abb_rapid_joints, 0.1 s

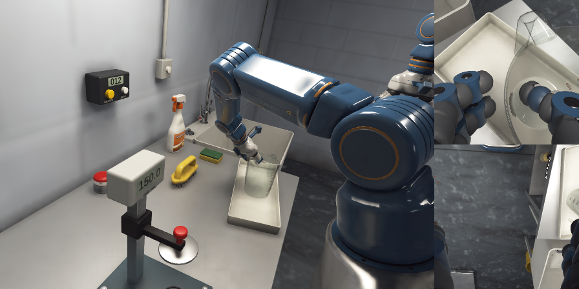R joints -29 38 8 89 -23 67 -43, 443 62 428, 0 0 -100, 0 100 0, 115, tips 0 -72 116, 15 70 117, -15 70 117. L joints 60 63 27 73 11 31 -10, 541 443 128, 54 -40 -74, -56 -83 3, 23, tips 0 24 116, 15 -22 117, -15 -22 117. Torso joints 416. Camera -395 284 592, 86 29 -42, 38 -92 15
T_ROB_R: MoveAbsJ [-28.9,38.3,8.1,88.9,-23.0,67.2,-42.5], vmax, fine, tool0;
T_ROB_R: g_MoveTo 114.6;
T_ROB_R: Set_thumb [0.0,-71.6,115.8];
T_ROB_R: Set_index [15.2,70.4,117.4];
T_ROB_R: Set_middle [-15.2,70.4,117.4];
T_ROB_L: MoveAbsJ [60.4,63.4,27.2,72.8,11.3,30.8,-9.6], vmax, fine, tool0;
T_ROB_L: g_MoveTo 23.2;
T_ROB_L: Set_thumb [0.0,23.8,116.3];
T_ROB_L: Set_index [14.9,-21.9,117.3];
T_ROB_L: Set_middle [-15.1,-22.1,117.3];
Set_torso [416.4];

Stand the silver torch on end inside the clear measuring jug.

T_ROB_R: MoveAbsJ [-28.9,38.2,8.1,89.0,-23.0,67.1,-42.5], vmax, fine, tool0;
T_ROB_L: MoveAbsJ [60.3,59.7,27.3,75.5,11.8,31.2,-8.3], vmax, fine, tool0;
T_ROB_L: g_MoveTo 29.7;
T_ROB_L: Set_thumb [0.0,25.8,116.3];
T_ROB_L: Set_index [14.9,-24.9,117.3];
T_ROB_L: Set_middle [-15.1,-24.1,117.3];
